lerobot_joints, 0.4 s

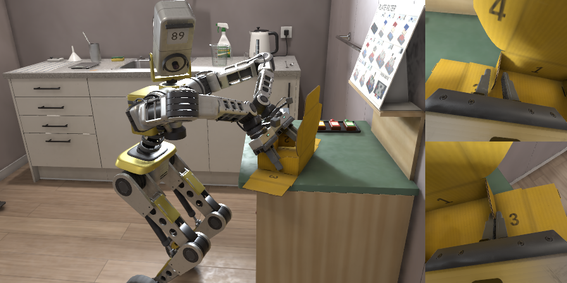R joints 114 32 -115 115 -114 69 -86, 497 -113 830, 59 -4 -81, -7 -100 0, 2. L joints 111 33 -119 119 -142 66 -79, 527 96 845, 81 -6 -58, -8 -100 0, 25. Torso joints 236. Base. Camera 757 -1172 1348, -40 84 -37, 91 41 -4
{"right_j1.pos": 113.8, "right_j2.pos": 32.3, "right_j3.pos": -115.4, "right_j4.pos": 115.4, "right_j5.pos": -114.5, "right_j6.pos": 69.2, "right_j7.pos": -86.0, "right_grip.pos": 2, "left_j1.pos": 111.1, "left_j2.pos": 32.9, "left_j3.pos": -118.5, "left_j4.pos": 119.4, "left_j5.pos": -141.6, "left_j6.pos": 66.0, "left_j7.pos": -78.5, "left_grip.pos": 23, "t1.pos": 236.2, "forward.pos": 0.0, "left.pos": 0.0, "turn_left.pos": 0.0}

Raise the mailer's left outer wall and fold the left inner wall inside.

{"right_j1.pos": 113.4, "right_j2.pos": 32.0, "right_j3.pos": -115.7, "right_j4.pos": 115.1, "right_j5.pos": -114.9, "right_j6.pos": 69.2, "right_j7.pos": -85.7, "right_grip.pos": 0, "left_j1.pos": 117.6, "left_j2.pos": 32.7, "left_j3.pos": -114.7, "left_j4.pos": 111.2, "left_j5.pos": -110.0, "left_j6.pos": 62.9, "left_j7.pos": -98.2, "left_grip.pos": 23, "t1.pos": 236.0, "forward.pos": -0.1, "left.pos": 0.0, "turn_left.pos": 0.0}
